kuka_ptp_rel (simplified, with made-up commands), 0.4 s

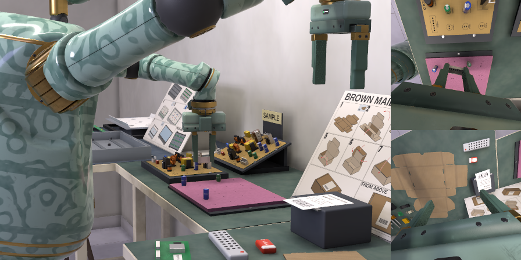R joints 139 58 -109 78 -126 138 147, 508 -426 322, 0 0 -100, 0 100 0, 110. L joints 103 45 -99 111 119 -100 -4, 474 198 82, 0 1 -100, 99 -17 0, 32. Torso joints 265. Base. Camera 27 -1262 374, 28 95 -14, 96 -28 0

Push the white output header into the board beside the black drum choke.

R: PTP_REL {A1 0.05, A2 -0.01, A3 -0.01, A4 -0.01, A5 -0.01, A6 0.04, A7 -0.03}
L: PTP_REL {A1 5.84, A2 7.03, A3 -7.39, A4 5.87, A5 -0.87, A6 4.83, A7 35.77}
L: GRIP(0.1)
